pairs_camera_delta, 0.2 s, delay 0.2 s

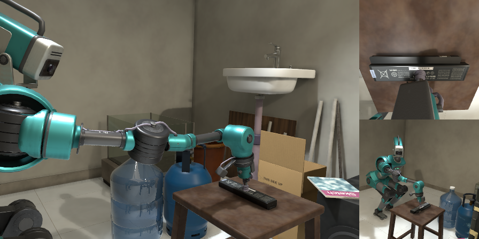R 211 227 926, 16 95 28, 74 7 -66, 0. Camera 836, 2 -99 -15

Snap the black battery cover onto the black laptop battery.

position x=+0 y=+3 z=+0 grip=+40
